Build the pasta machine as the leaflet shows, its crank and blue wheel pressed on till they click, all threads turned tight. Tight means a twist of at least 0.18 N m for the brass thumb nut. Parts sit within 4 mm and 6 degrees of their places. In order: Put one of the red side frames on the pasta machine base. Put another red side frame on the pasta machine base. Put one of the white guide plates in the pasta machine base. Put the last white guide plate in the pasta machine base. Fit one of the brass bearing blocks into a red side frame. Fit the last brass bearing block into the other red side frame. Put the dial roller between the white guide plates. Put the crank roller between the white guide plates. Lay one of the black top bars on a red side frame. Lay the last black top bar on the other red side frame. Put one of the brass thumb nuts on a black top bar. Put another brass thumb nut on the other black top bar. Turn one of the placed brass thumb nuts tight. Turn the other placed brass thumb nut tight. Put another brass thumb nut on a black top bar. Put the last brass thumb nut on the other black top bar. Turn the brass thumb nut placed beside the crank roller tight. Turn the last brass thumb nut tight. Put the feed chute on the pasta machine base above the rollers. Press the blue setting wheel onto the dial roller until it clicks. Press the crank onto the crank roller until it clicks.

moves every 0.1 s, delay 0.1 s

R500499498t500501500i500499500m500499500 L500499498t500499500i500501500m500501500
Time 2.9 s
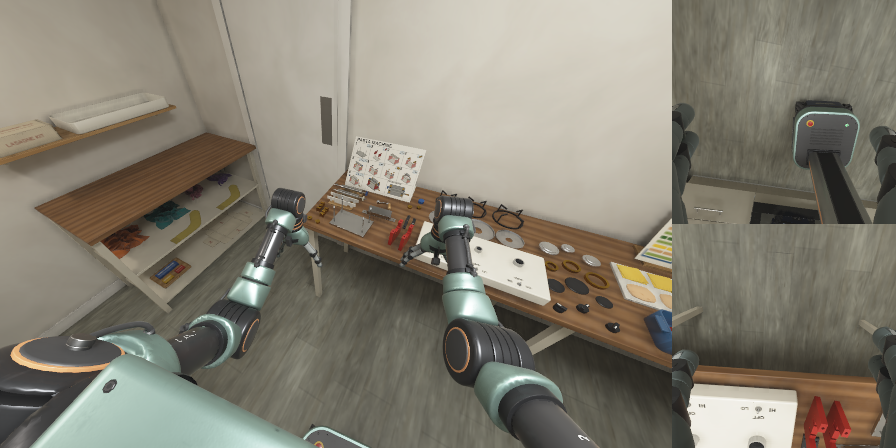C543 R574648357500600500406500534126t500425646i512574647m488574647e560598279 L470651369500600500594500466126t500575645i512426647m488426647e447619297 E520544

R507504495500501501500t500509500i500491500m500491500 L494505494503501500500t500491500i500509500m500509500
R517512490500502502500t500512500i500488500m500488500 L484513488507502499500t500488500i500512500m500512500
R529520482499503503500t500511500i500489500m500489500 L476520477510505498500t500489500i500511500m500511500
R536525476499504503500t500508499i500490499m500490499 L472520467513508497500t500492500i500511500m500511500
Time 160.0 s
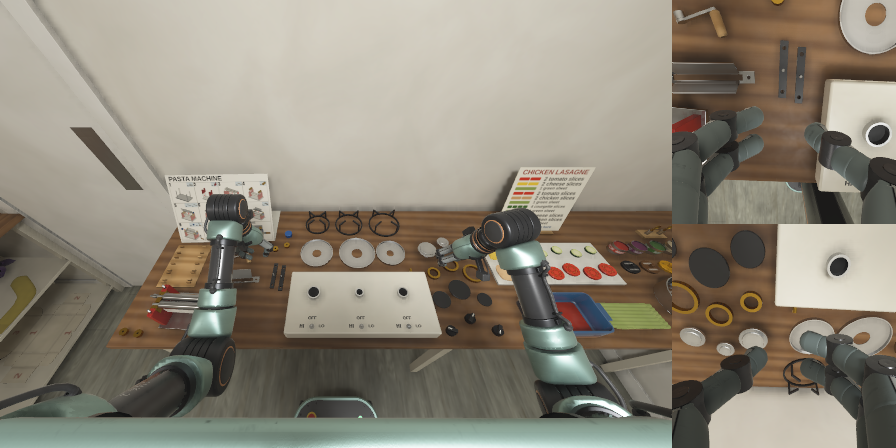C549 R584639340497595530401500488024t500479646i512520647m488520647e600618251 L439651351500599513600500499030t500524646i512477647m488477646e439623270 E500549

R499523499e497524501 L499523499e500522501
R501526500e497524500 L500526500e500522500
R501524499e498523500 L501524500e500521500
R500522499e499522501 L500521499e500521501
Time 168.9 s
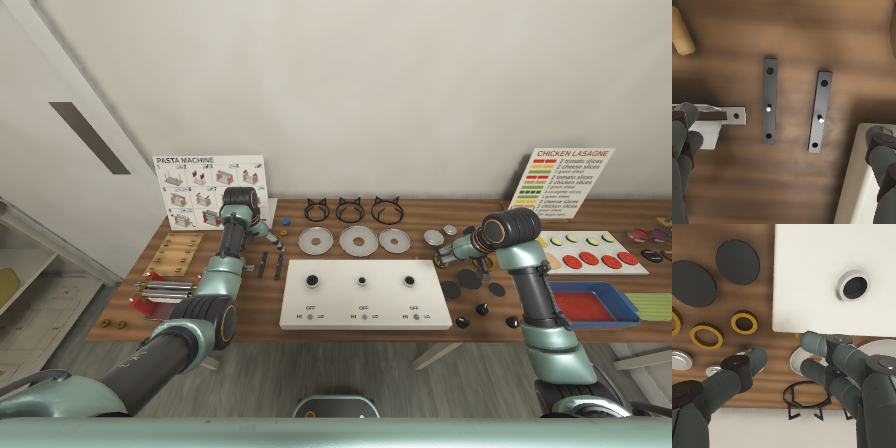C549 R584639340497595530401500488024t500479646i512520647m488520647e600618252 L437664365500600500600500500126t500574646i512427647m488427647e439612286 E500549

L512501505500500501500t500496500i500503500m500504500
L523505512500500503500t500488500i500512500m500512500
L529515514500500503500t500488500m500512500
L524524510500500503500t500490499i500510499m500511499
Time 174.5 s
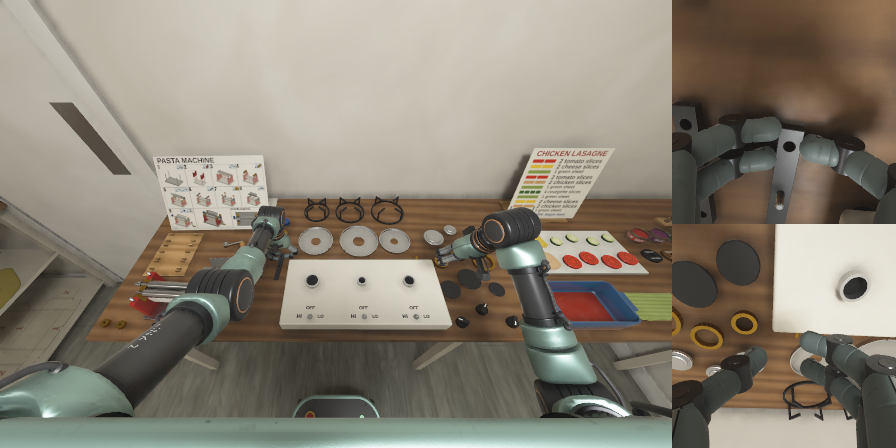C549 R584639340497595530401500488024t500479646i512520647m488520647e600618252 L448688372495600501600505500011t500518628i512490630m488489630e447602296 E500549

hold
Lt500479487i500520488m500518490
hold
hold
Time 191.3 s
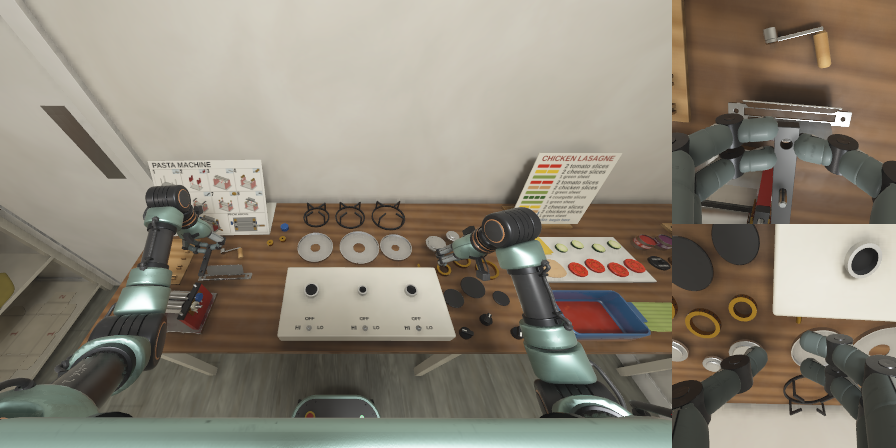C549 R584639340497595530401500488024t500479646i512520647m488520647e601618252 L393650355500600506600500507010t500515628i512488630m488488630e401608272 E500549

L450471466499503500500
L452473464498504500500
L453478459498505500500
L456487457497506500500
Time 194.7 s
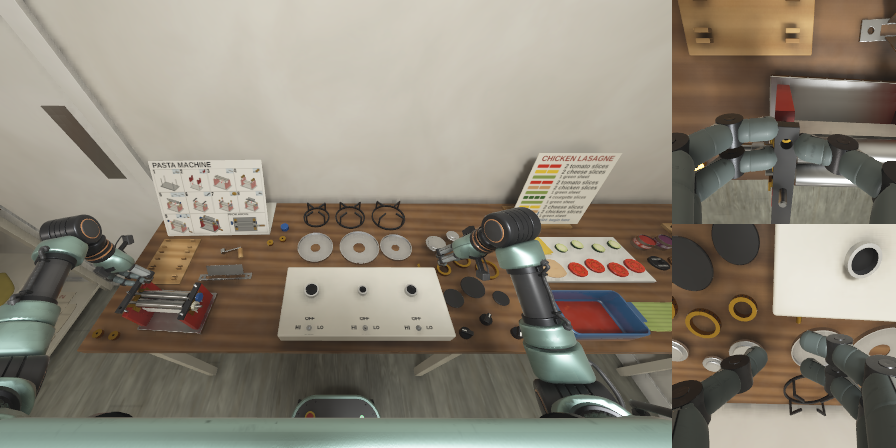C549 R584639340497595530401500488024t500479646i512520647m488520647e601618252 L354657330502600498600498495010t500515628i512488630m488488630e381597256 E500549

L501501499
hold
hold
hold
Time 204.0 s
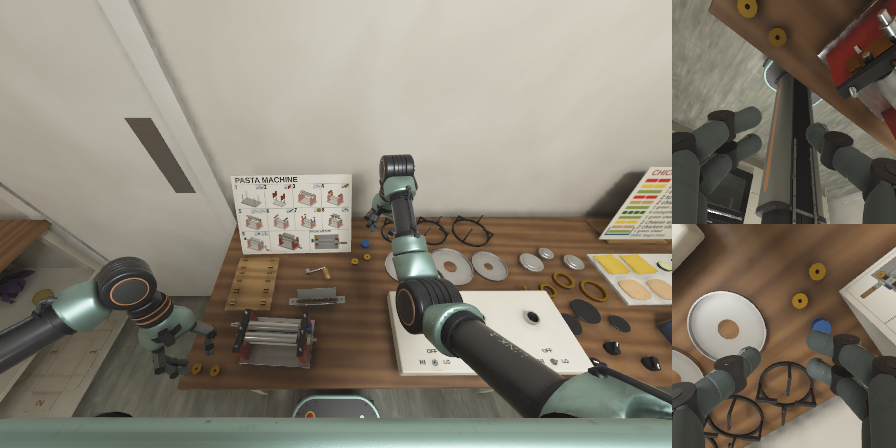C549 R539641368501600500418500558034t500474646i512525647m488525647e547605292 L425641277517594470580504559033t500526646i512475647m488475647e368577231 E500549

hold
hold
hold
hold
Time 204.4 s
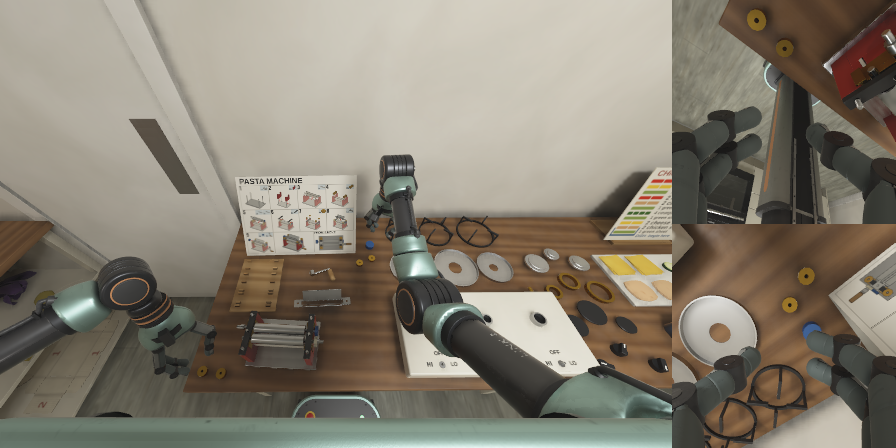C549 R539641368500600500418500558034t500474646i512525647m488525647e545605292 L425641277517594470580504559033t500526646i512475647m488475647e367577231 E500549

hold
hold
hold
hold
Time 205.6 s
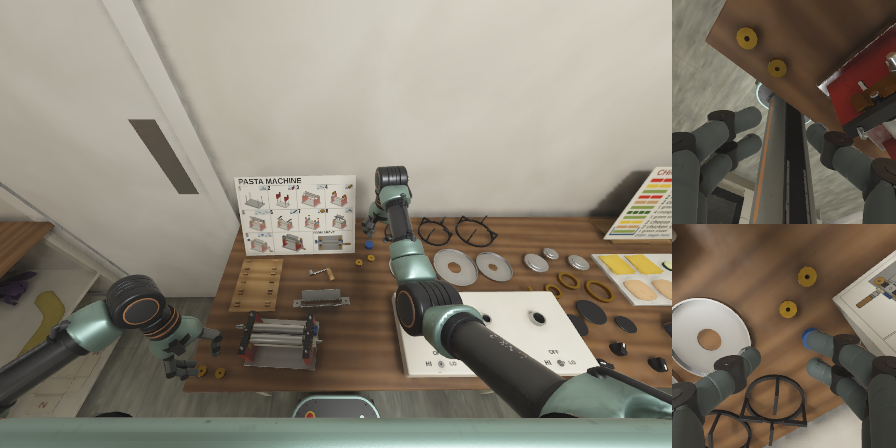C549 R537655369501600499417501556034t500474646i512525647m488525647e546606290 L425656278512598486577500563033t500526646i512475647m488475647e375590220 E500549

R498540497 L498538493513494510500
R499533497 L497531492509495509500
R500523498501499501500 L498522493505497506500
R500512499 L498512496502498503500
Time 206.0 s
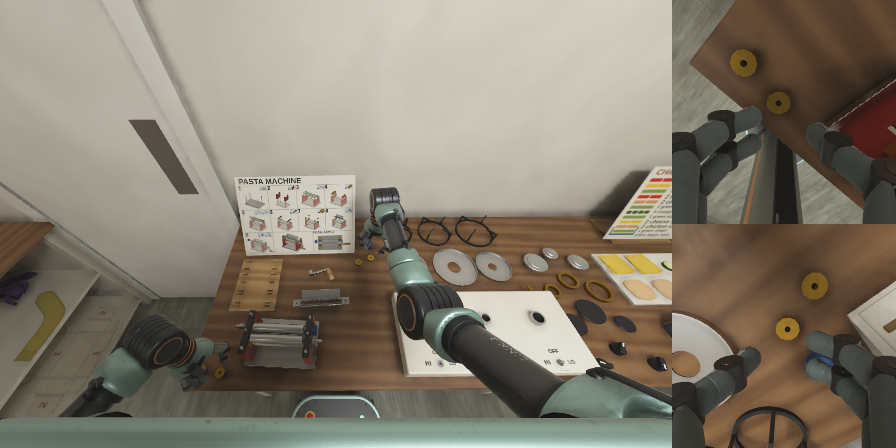C549 R536670369500600500417500555034t500474646i512525647m488525647e546607290 L423670276500600499573500569033t500526646i512475647m488475647e391603204 E500549

R500504499
hold
hold
hold
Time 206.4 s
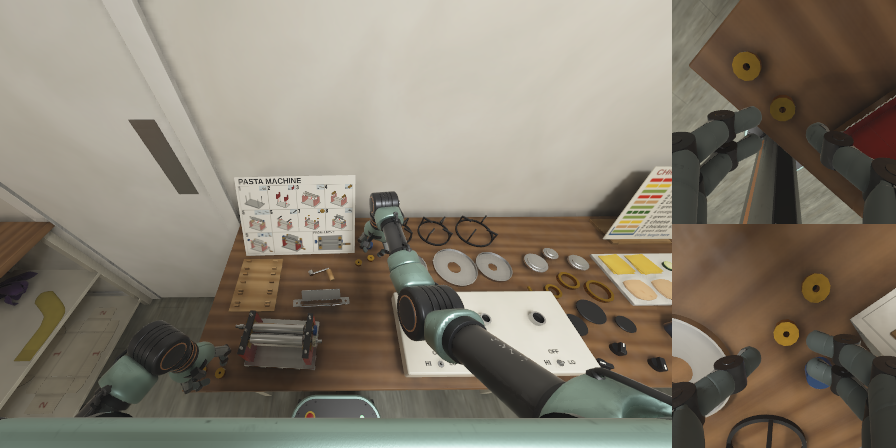C549 R536671369500600500416500555034t500474646i512525647m488525647e546607290 L423671276500600500572500569033t500526646i512475647m488475647e392604203 E500549

hold
R501506498500497500500 L502507500501499501500
R500514498500494500500 L501515501
R501521498500494500500 L501522500500499500500
R501523499 L501523500
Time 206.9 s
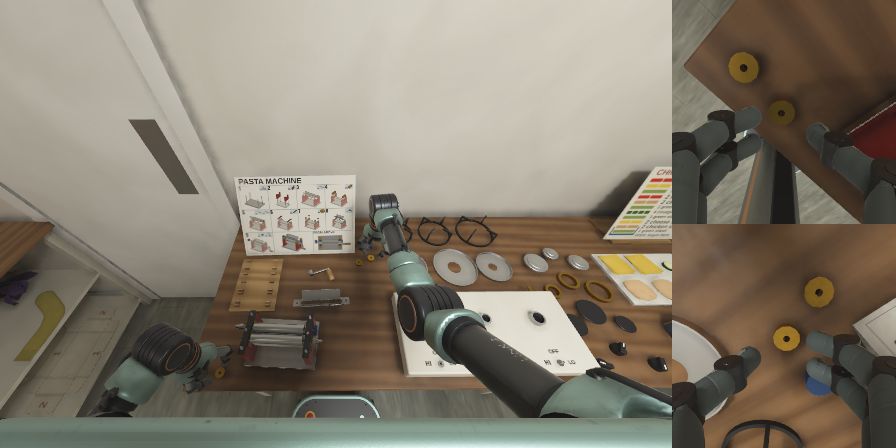C549 R535675368500600500414500550034t500474646i512525647m488525647e547607290 L423675277499600500572500570033t500526646i512475647m488475647e399608201 E500549

R501520500 L501519499
R501513500 L501512499
R501505499 L500505499
hold
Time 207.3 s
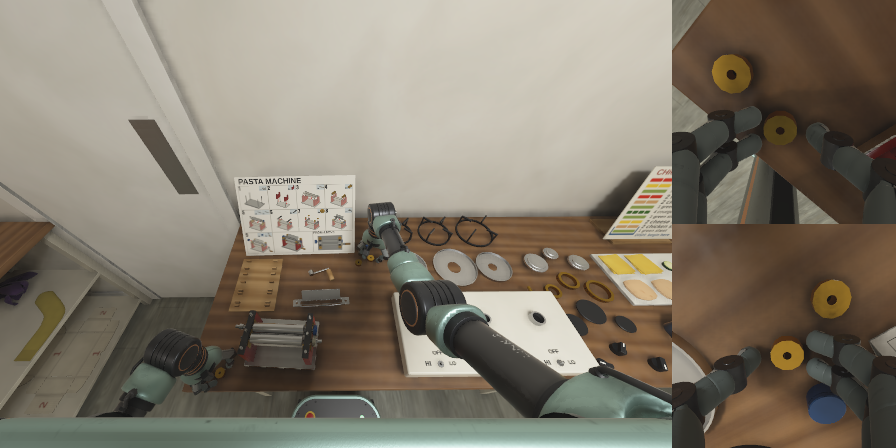C549 R536683368500600500413500549034t500474646i512525647m488525647e547605292 L423682276500600500571500570033t500526646i512475647m488475647e404611200 E500549

hold
L501499499
Rt500505500i500496500m500496500 Lt500495500i500504500m500505500
Rt500506500i500495500m500495500 Li500505500
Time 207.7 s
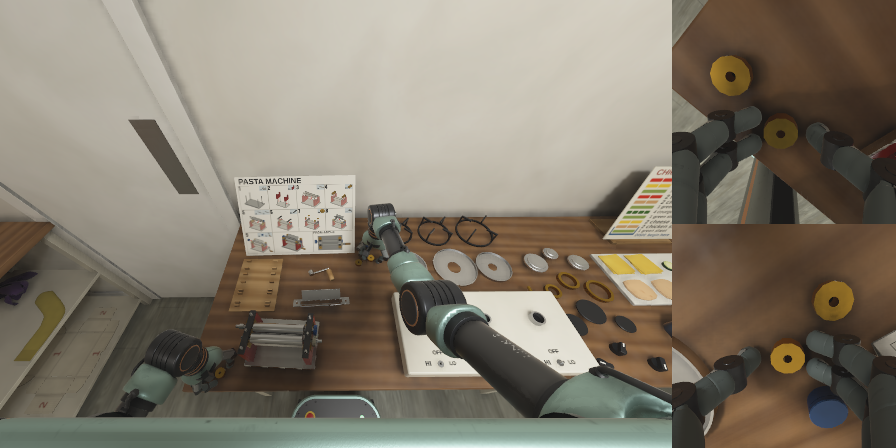C549 R536683368500600500413500549034t500474646i512525647m488525647e547606292 L423683277500600500571500570033t500526646i512475647m488476647e404611200 E500549

Rt500506500i500495500m500495500 Lt500495500i500505500m500506500
Rt500506500i500495500m500495500 Lt500495500i500505500m500506500
Rt500506500i500495500m500495500 Lt500495500i500505500m500506500
Rt500506500i500495500m500495500 Lt500495500i500505500m500506500
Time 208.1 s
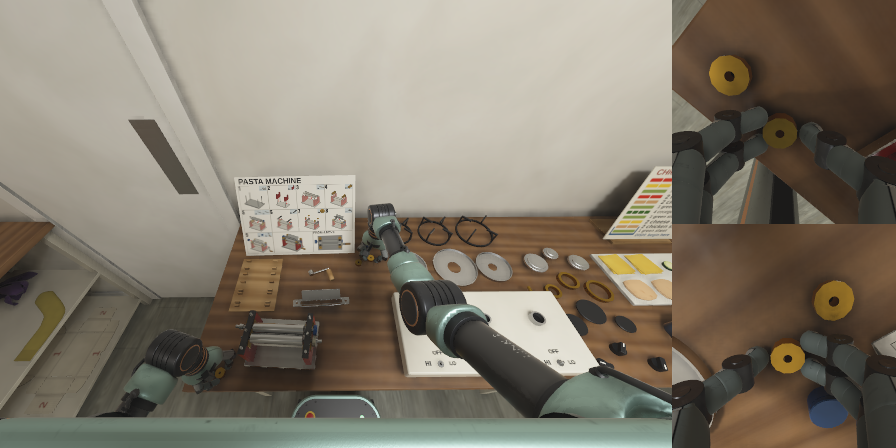C549 R536683368500600500413500549021t500481646i512519647m488519647e547606292 L423683277500600500571500570021t500519646i512481647m488482647e404611200 E500549

Rt500502500i500499500m500499500 Lt500499500i500501500m500502500
Rt500511495i500493497m500492497 Lt500489496i500507498m500508497
Rt500520490i500485494m500485494 Lt500480490i500514494m500515493
Rt500526486i500480491m500480491 Lt500474486i500520491m500520490
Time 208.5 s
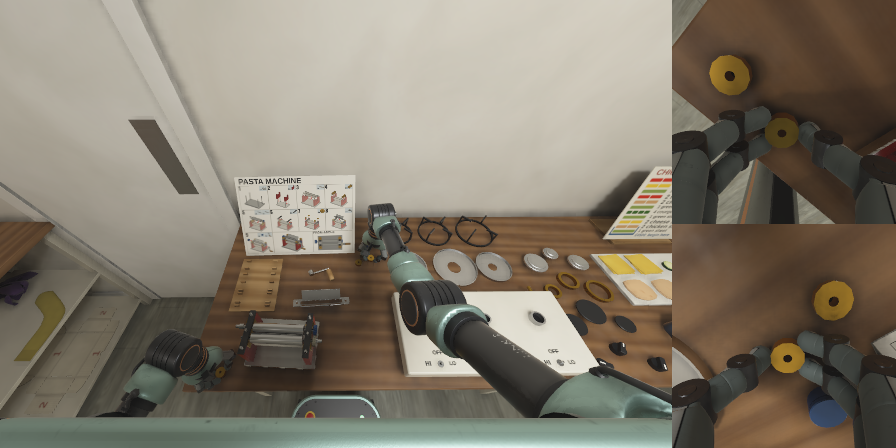C549 R536683368500600500413500549017t500484646i512518647m488518647e547606292 L423683277500600500571500570017t500517646i512482647m488484647e404611200 E500549

Rt500524488 Lt500476487m500519491
Ri500480492m500479491 Lt500476488i500521491m500519492
hold
Rt500518492i500485495m500483494
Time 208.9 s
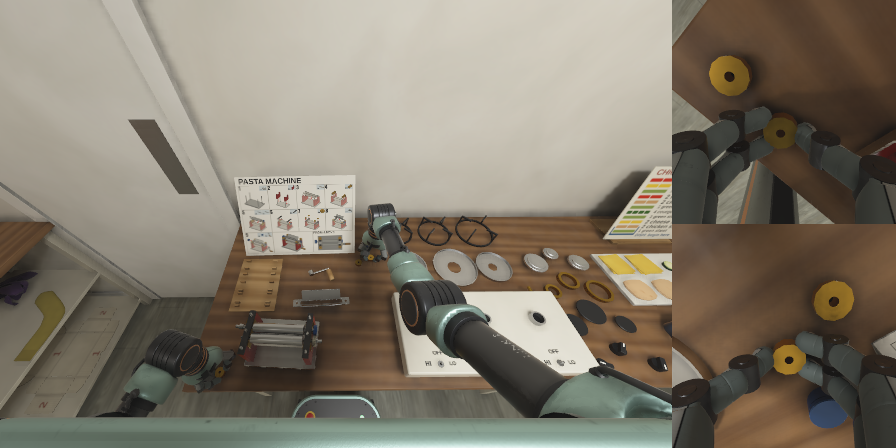C549 R536683368500600500413500549015t500485645i512517646m488518647e547606292 L423683277500600500571500570014t500516645i512483647m488485646e404611200 E500549

Rt500517493i500487495m500484494
R500497499 L501497499
R500487499500499500500i500486495 L500487500
R500475500500497500500 L498477504501499500500
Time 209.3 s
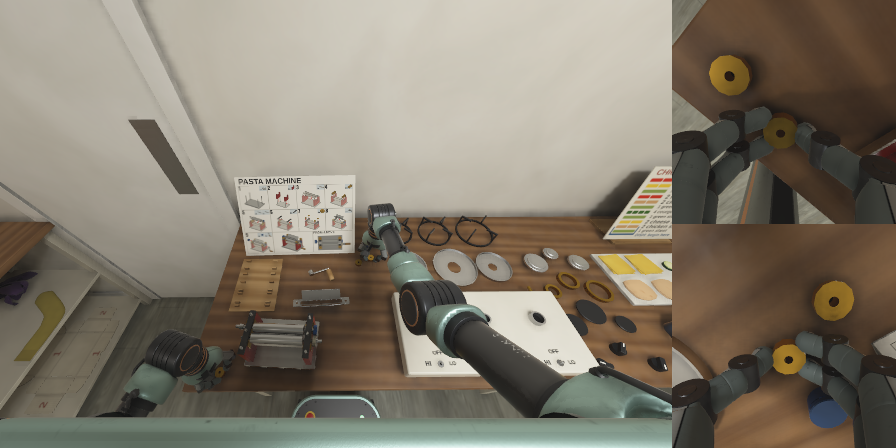C549 R535682368500600500413500549016t500484645i512517646m488518647e547606291 L423682276500600500571500570014t500516645i512483647m488485646e403611200 E500549

R497467505500487500500 L491478520502494501500
R494464510500476500500 L484486539502489501500
R492462513500468500500 L480493554503485502500
R492463513500466500500 L481498561504483502500
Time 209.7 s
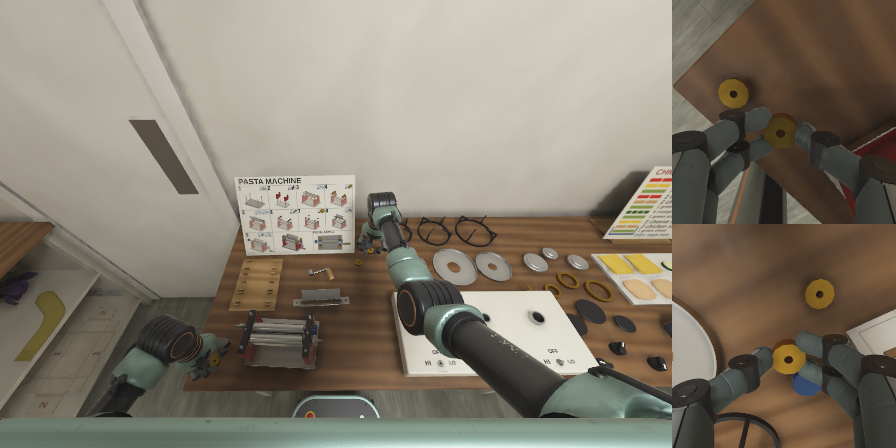C549 R533666372500600500402500521016t500484645i512517646m488518647e545603294 L417674292498600503561499579014t500516645i512483647m488485646e397612213 E500549

R493465511500467500500t500520491i500484494m500483493 L486500561504483501500
R493463510500466501500t500517492i500486495m500484494 L491499562504484501500
R493464508500465501500 L498496562503485500500
R493465508500466500500 L505494562503486498500
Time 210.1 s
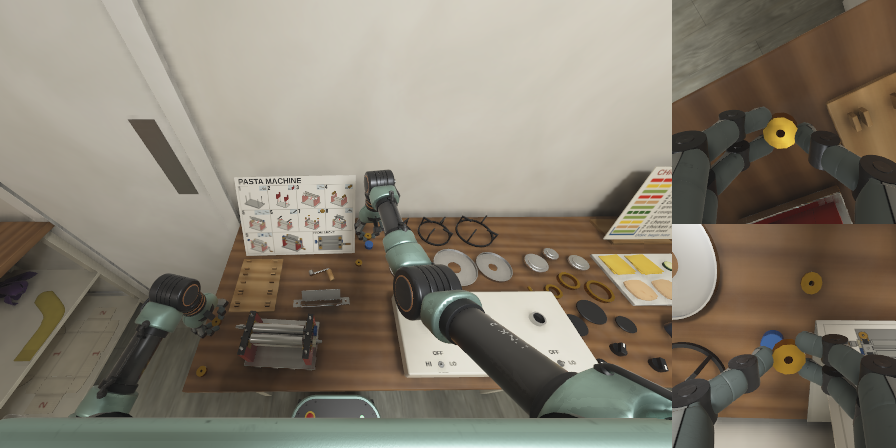C549 R530654376499600500402499478016t500484645i512517646m488518647e543597298 L412675314496600507543496590014t500516645i512483647m488485646e407622234 E500549

R493465507500466500500 L513490561502488497500
R493465507500466500500 L520487559501491496500
R494465505500465500500 L528483557500493496500
R494465504500465500500 L532480553499495496500
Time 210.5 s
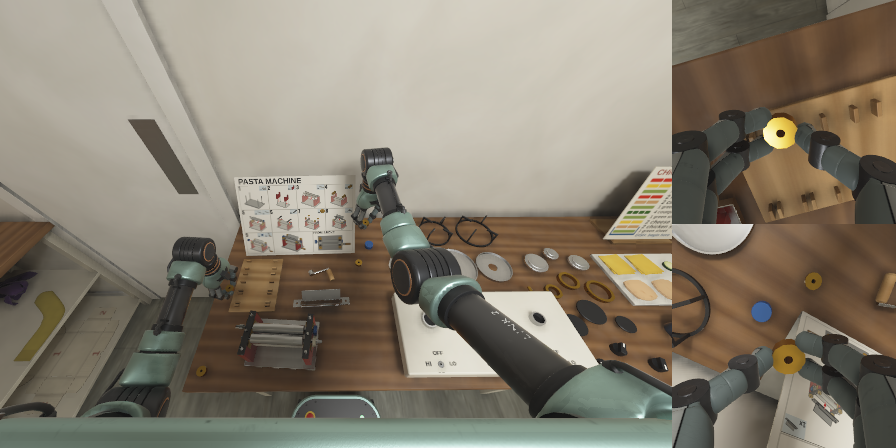C549 R527639380499600500425500434016t500484645i512517646m488518647e542589302 L418671340500600507528493596014t500516645i512483647m488485646e421623259 E500549

R494466503500466500500 L536476547499497497500
R494465503500467500500 L539472543499499497500
R495467501500469500500 L542469540499501497500
R495469501500471500500i500487495 L543466537499502497500
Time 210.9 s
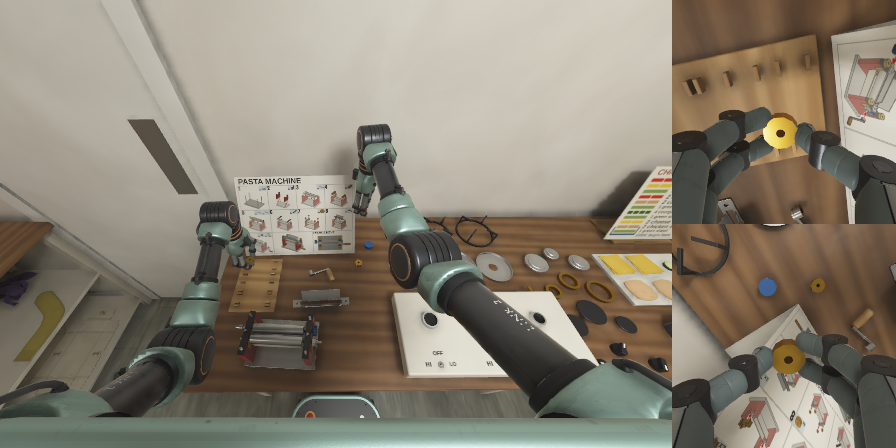C549 R524626382500600500464499407015t500484645i512516646m488518647e540582305 L433661359505600505524494597014t500516645i512483647m488485646e435616280 E500549

R496475500500476500500 L544464533499503498500
R497482499500483500500 L545462529499504499500
R499490498500490500500 L546459525499506500500
L546458520499506501500t500477489i500522490
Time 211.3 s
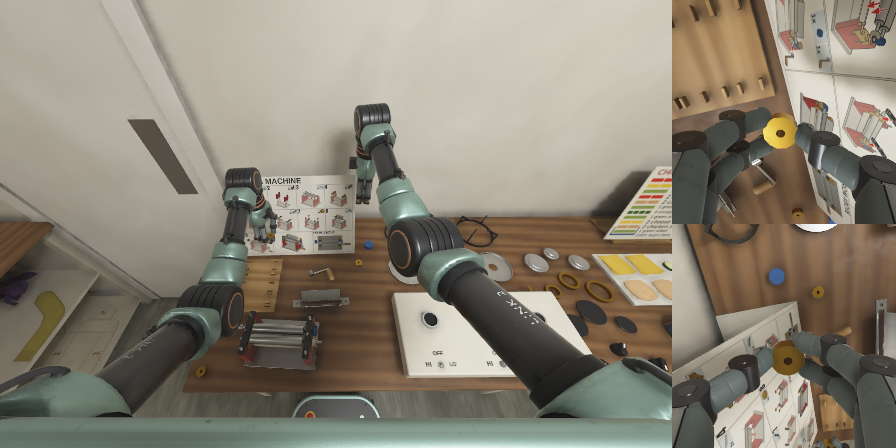C549 R522616382500600499495499400015t500484645i512515646m488518647e539577307 L454645374508600502530496595014t500516645i512483647m488485646e447603295 E500549

L546456517500507502500
L545455513500507503500
L542455509500507504500
L538459505500507504500
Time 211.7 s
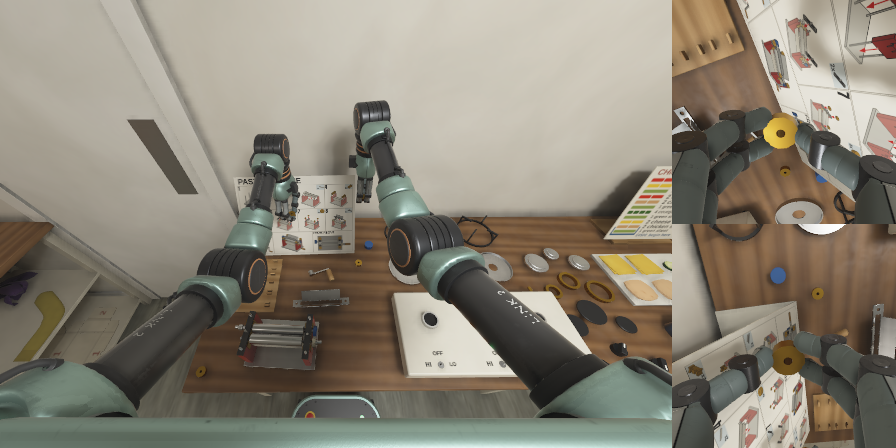C549 R522616382500600499495499400015t500484645i512515646m488518647e539577307 L470629381505600501538497592015t500516645i512483646m488485646e459588303 E500549

L531466502500506503500
L522475500500505503500
L511486498
hold
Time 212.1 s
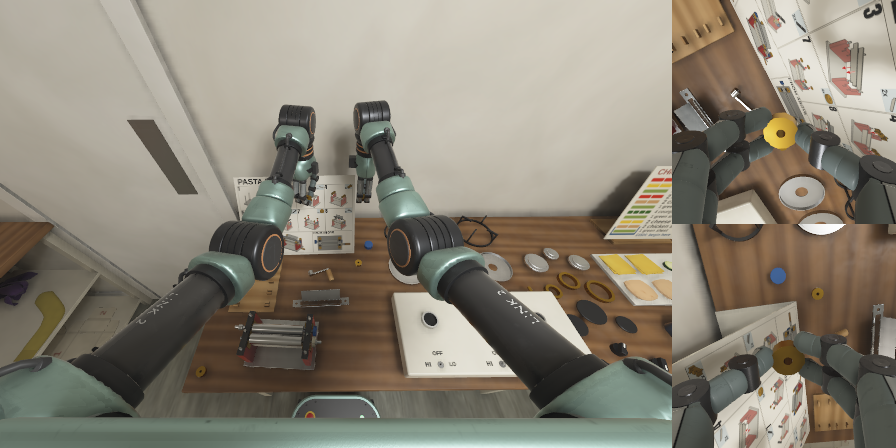C549 R522616382500600499495499400015t500484645i512515646m488518647e539577307 L482616382500600500546500589015t500516645i512483646m488485646e465578306 E500549

hold
hold
hold
hold
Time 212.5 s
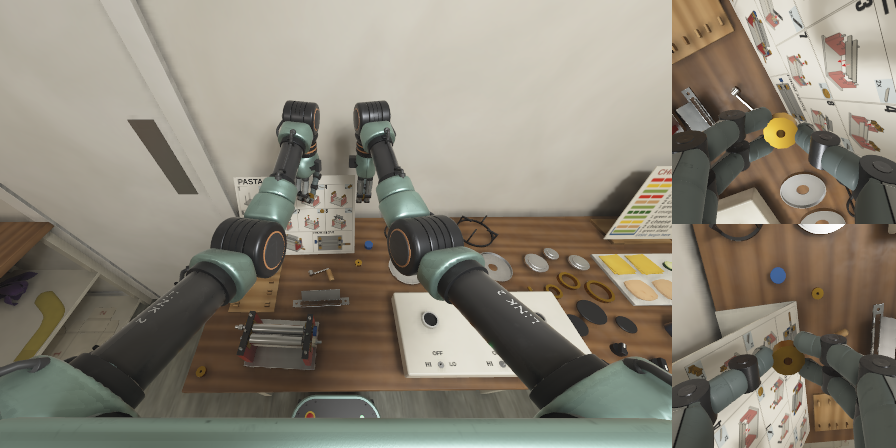C549 R522616382500600499495499400015t500484645i512515646m488518647e539577307 L482616382500600500546500589015t500516645i512483646m488485646e465578306 E500549

R500498497 L499499497
hold
hold
R499499497
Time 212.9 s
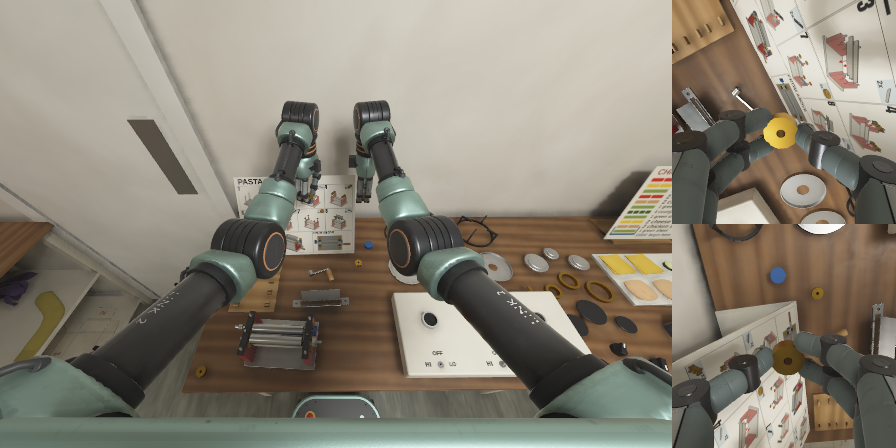C549 R522616382500600499495499400015t500484645i512515646m488518647e539577307 L482616382500600500546500589015t500516645i512483646m488485646e465579306 E500549

hold
hold
B495503500
B487508499
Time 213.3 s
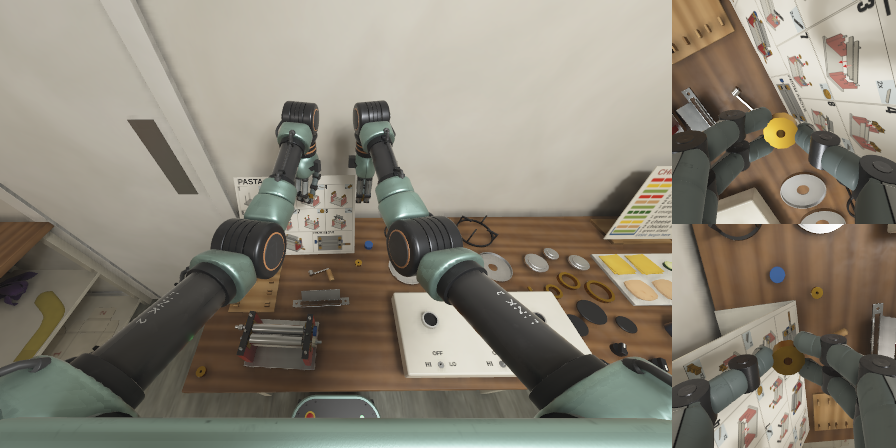C549 R521617382500600499495499400015t500484645i512515646m488518647e538578306 L481616381500600500546500589015t500516645i512483646m488485646e465579305 E500549

B477514498
B468519497
R497495493501500499500 L496496493 B459524497
B452528496
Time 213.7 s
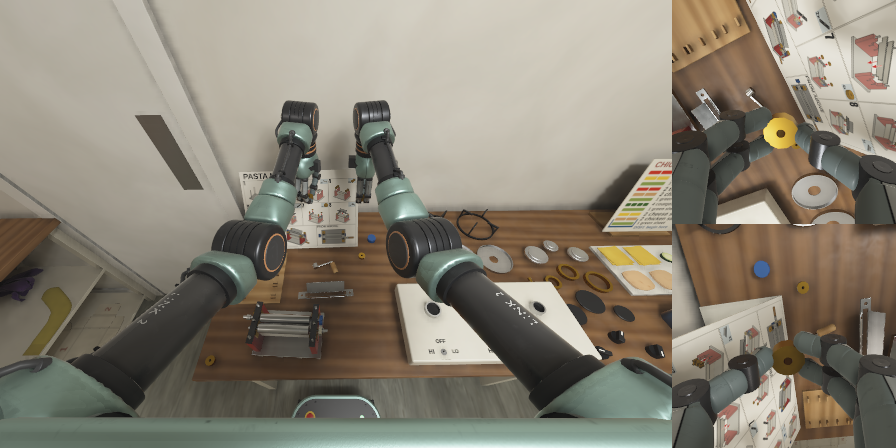C549 R521616381500600499495499400015t500484645i512515646m488518647e537578305 L481616381500600500546500589015t500516645i512483646m488485646e465579304 E500549

R499498496t500517493i500489496m500483493 B447531495
B444533495
B442534495
B441535495
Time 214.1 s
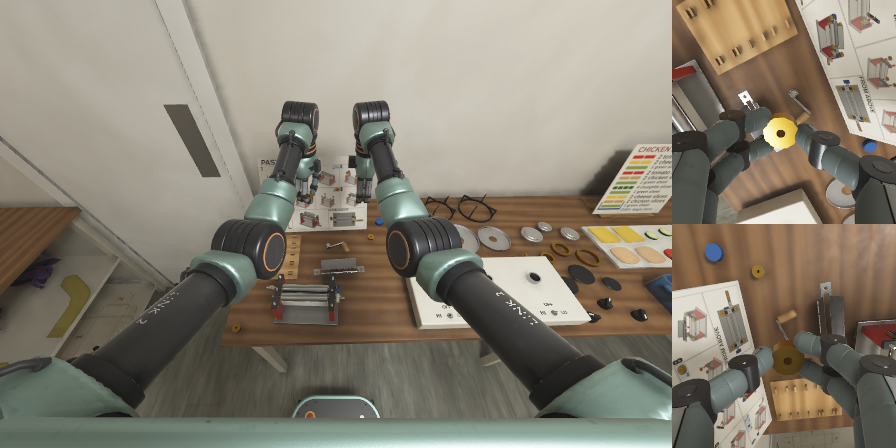C549 R522616382500600500495500400015t500484645i512515646m488518647e540578310 L481616382500600500546500589015t500516645i512483646m488485646e467579309 E500549

B440535495
B443533495
B447531496
B451529496
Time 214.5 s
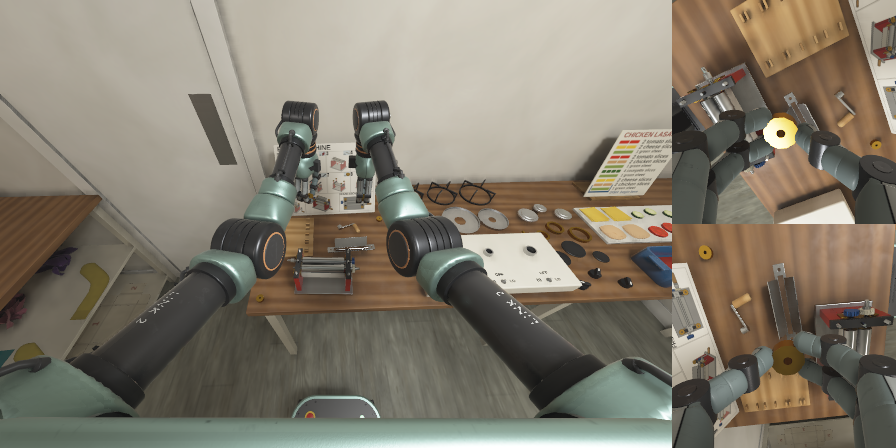C549 R522616382501600500495500400015t500484645i512515646m488518647e539578307 L482616382500600501546500589015t500516645i512483646m488485646e466579307 E500549

B459524497
B466520497
B476514498
B485509498
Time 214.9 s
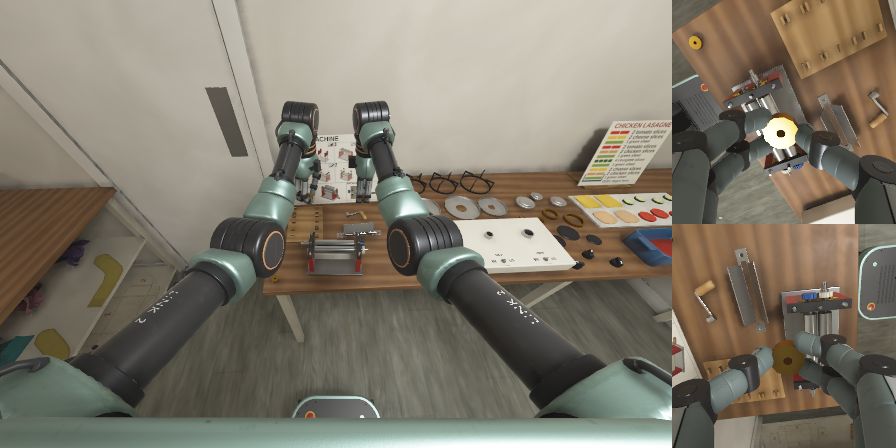C548 R522616383501600500495500400015t500484645i512515646m488518647e539577308 L482616383500600501546500589015t500516645i512483646m488485646e466578308 E500549

hold
hold
hold
hold
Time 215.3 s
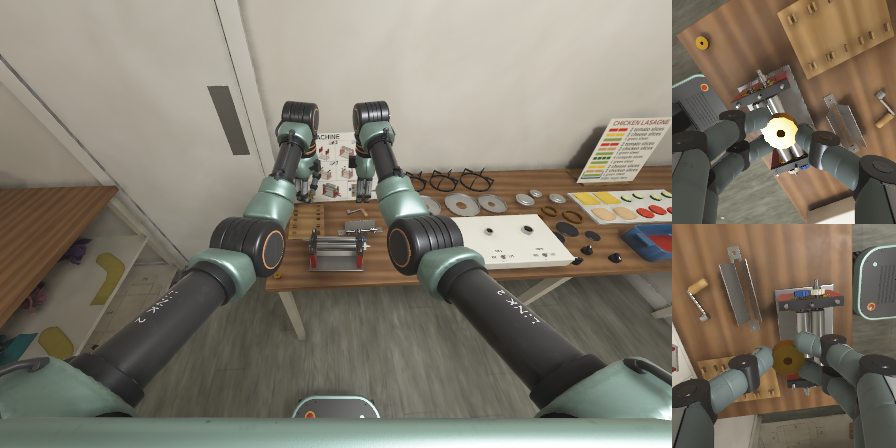C549 R522617382500600499495499400015t500484645i512515646m488518647e538577306 L481617382500600500546500589015t500516645i512483646m488485646e465578305 E500549

hold
hold
hold
hold
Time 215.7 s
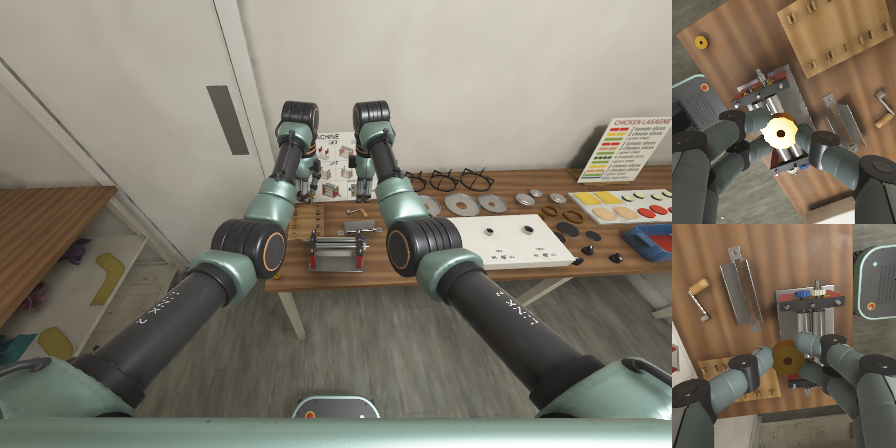C549 R522616382501600500495500400015t500484645i512515646m488518647e539578307 L482616382500600500546500589015t500516645i512483646m488485646e465579306 E500549

hold
hold
Lt500478489i500523489
R500501497 L500501497
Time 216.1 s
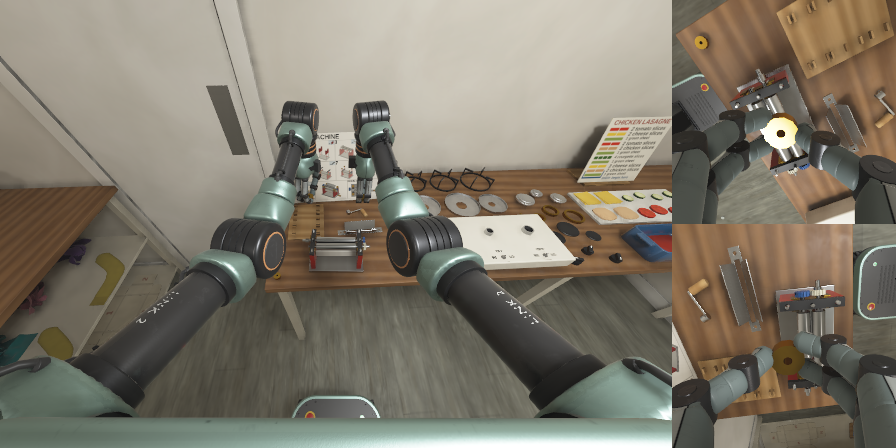C549 R522616382501600500495500400015t500484645i512515646m488518647e538578306 L481616382500600500546500589014t500516645i512483646m488485646e465579306 E500549

R500507497e501505502 L500507497e499505502
R500515497e501514502 L500515497e499514502
R500523498e501519502 L500523498e499520502
R500527499e501521501 L500527499e499521501
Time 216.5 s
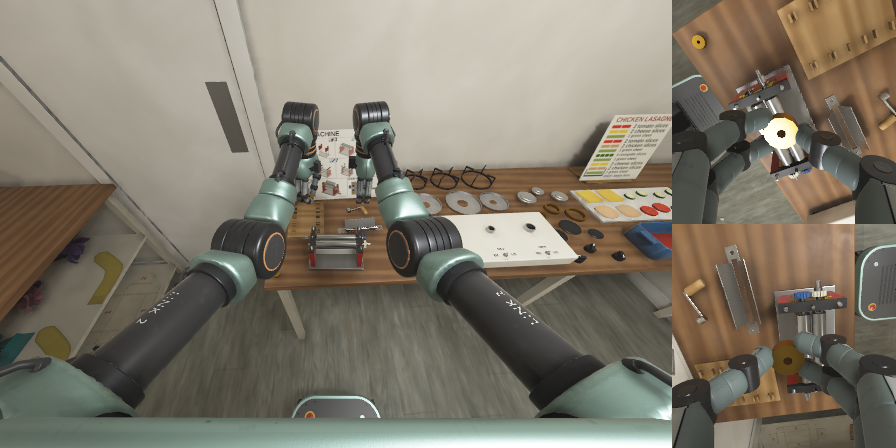C549 R522617382501600500495500400015t500484645i512515646m488518647e538578307 L482617382500600500546500589014t500516645i512483646m488486646e465579306 E500549

R500526499e501520501 L499526499e499520501
R500521498e501518501 L499521498e499519502
R500518497e501517502 L500518497e499517502
R500517497e501517502 L500518497e499517502
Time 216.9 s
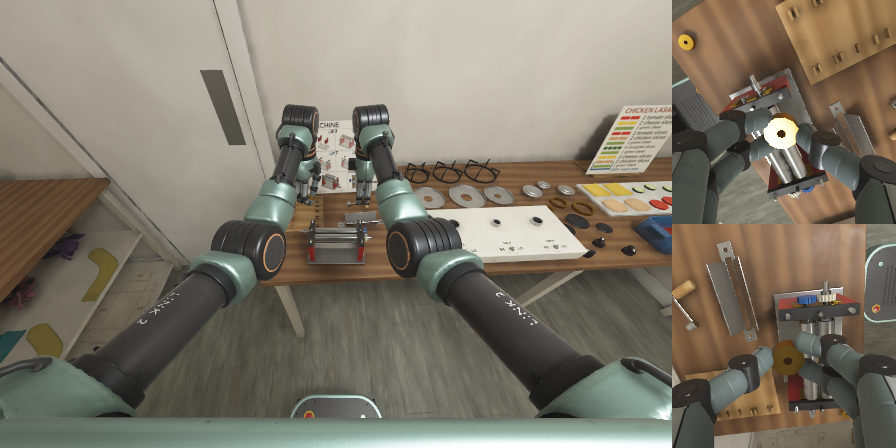C549 R522618382501600500495500400015t500484645i512515646m488518647e538579306 L481618382500600500546500589014t500516645i512483646m488486646e465580306 E500549

R500515498e501516503 L500516498e499516503
R500509499e501511503 L500510499e499511503
hold
hold
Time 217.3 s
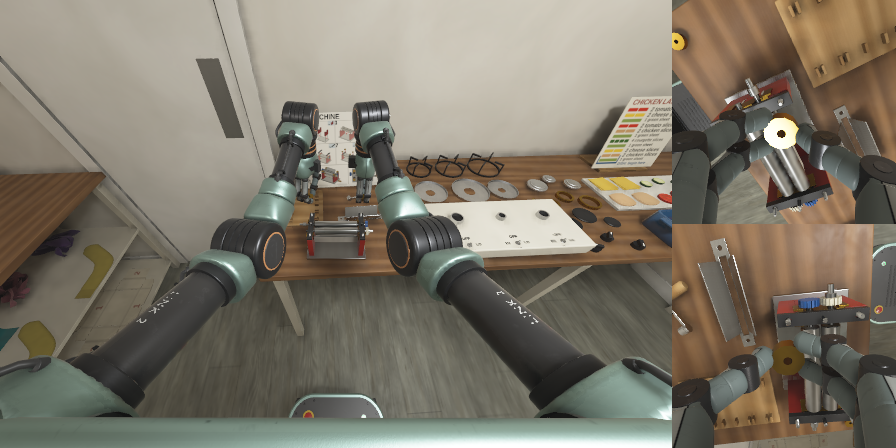C549 R522616382501600500495500400015t500484645i512515646m488518647e538577306 L482616382500600500546500589014t500516645i512483646m488486646e465578306 E500549

R501499497
hold
hold
R501508497 L500508498
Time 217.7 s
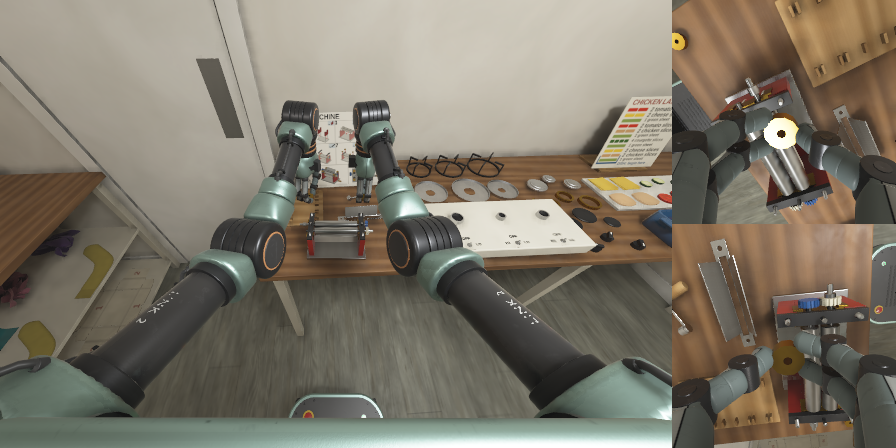C549 R522616382501600500495500400015t500484645i512515646m488518647e538578307 L482616382500600500546500589014t500516645i512483646m488486646e465579306 E500549

R502515497500501500500 L501515497
R502518496 L501518496
R502514497 L501515497
R501508497 L501508497
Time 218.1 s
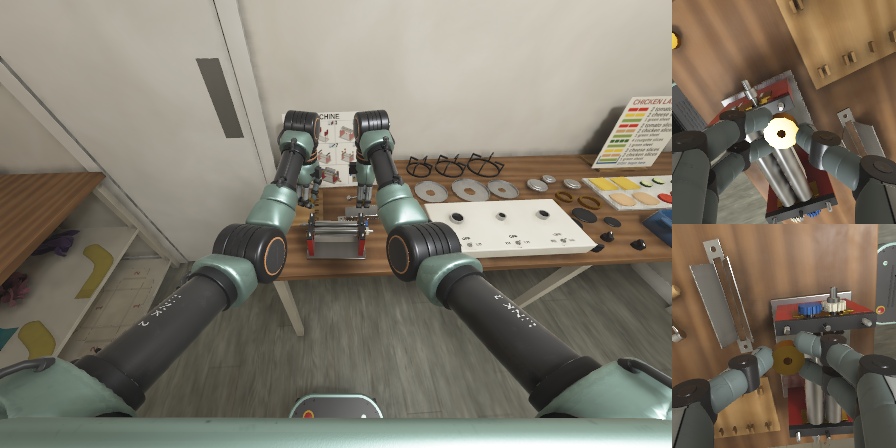C549 R522623381501600499494499400015t500484645i512515646m488518647e539581305 L482623381500600500546500589014t500516645i512483646m488486646e465582305 E500549

hold
R500499498 L500499498
hold
R500501498 L499501499500499500500
R501508498501499501500 L499508499499498501500
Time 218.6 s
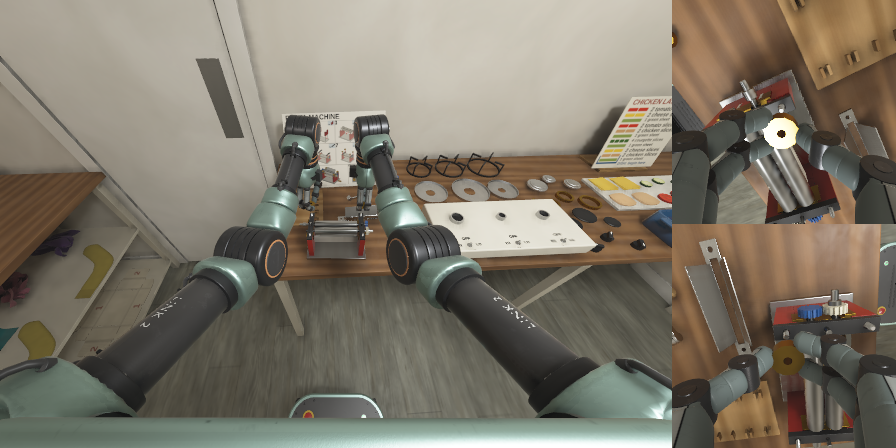C549 R523624381501600500494500400015t500484645i512515646m488518647e539582305 L482624381500600500546500589014t500516645i512483646m488486646e465582305 E500549

R501515498501498502500 L498515498499497501500
R502515498500498502500 L499515497
R501510499 L499510498500498500500
L500504498
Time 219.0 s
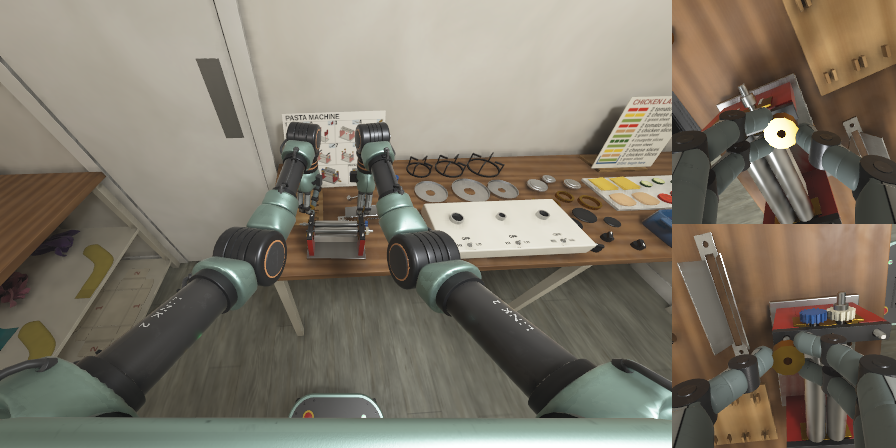C549 R523629381498600500496500400015t500484645i512515646m488518647e540584304 L482629381499600499543501590014t500516645i512483646m488486646e465583304 E500549

R500500498
hold
hold
hold
R501500498 L500499499
